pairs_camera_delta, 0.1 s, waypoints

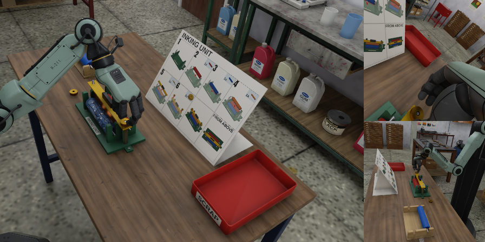R -173 -20 972, -12 74 66, 76 49 -42, 38, tips 19 28 149, 31 84 150, 8 84 150, -14 48 80. Camera 776, 12 -75 -66

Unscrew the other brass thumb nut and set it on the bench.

position x=+1 y=+2 z=+2 rotation rx=+0.0 ry=+0.2 rz=+0.1 grip=+1 thumb thumb_x=+0 thumb_y=+0 thumb_z=+0 ring ring_x=+0 ring_y=+0 ring_z=+0
